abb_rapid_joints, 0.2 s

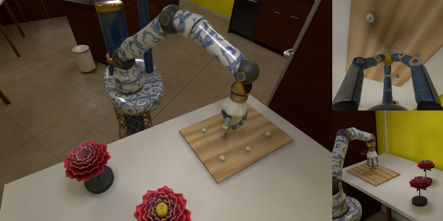R joints -48 46 -22 70 17 66 24, 530 329 68, 1 0 -100, 100 3 1, 19, tips 0 -16 146, 16 9 145, -16 9 146. Torso joints 497. Base. Camera 902 -59 619, -69 22 -69, 33 94 -3
MoveAbsJ [-47.6,46.4,-22.1,70.0,16.9,66.5,23.7], vmax, fine, tool0;
g_MoveTo 19.2;
Set_thumb [0.0,-15.6,145.7];
Set_index [15.8,9.4,145.3];
Set_middle [-16.3,9.4,145.6];
Set_torso [497.0];
Set_base [0.0,0.0,0.0];

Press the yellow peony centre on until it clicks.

MoveAbsJ [-47.6,46.0,-22.2,69.6,16.8,67.2,23.8], vmax, fine, tool0;
g_MoveTo 4.2;
Set_thumb [0.0,0.9,137.0];
Set_index [-5.0,-3.5,132.5];
Set_middle [5.6,-3.5,131.9];
Set_base [0.0,-0.1,0.0];
